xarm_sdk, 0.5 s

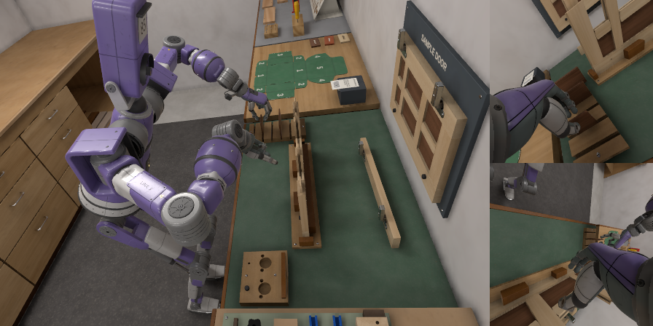R 475 -18 180, 72 4 -69, -42 82 -39, 61, tips 14 9 124, 24 84 125, 6 85 125, -10 40 66. L 421 345 95, 0 0 -100, -100 0 0, 17, tips 15 -30 124, 24 -62 126, 6 -63 125, -10 -40 66. Base. Camera 592 -816 908, -18 72 -67, 98 7 -19
right.set_servo_cartesian([475.0, -17.5, 179.7, -150.2, 37.4, -133.9])
right.set_gripper_position(539)
right.move_thumb(14.5, 8.6, 124.5)
right.move_index(23.6, 84.4, 125.1)
right.move_middle(6.0, 84.5, 125.5)
right.move_ring(-9.9, 40.3, 65.7)
left.set_servo_cartesian([420.7, 345.0, 95.2, 179.9, -0.1, -90.1])
left.set_gripper_position(153)
left.move_thumb(15.3, -30.3, 124.2)
left.move_index(23.6, -62.5, 125.7)
left.move_middle(6.0, -62.7, 125.2)
left.move_ring(-10.0, -40.3, 66.1)
base.move(0.0, 0.0, 0.0)

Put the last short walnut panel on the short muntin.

right.set_servo_cartesian([474.8, -17.5, 179.7, -150.2, 37.5, -133.9])
right.set_gripper_position(541)
right.move_thumb(14.5, 8.7, 124.5)
right.move_index(23.6, 84.6, 125.1)
right.move_middle(5.9, 84.4, 125.5)
right.move_ring(-9.9, 40.7, 65.4)
left.set_servo_cartesian([420.9, 345.7, 89.1, 180.0, -0.1, -90.1])
left.set_gripper_position(4)
left.move_thumb(15.4, -37.5, 124.3)
left.move_index(23.7, -50.8, 125.4)
left.move_middle(6.0, -52.9, 125.3)
left.move_ring(-9.7, -40.4, 66.7)
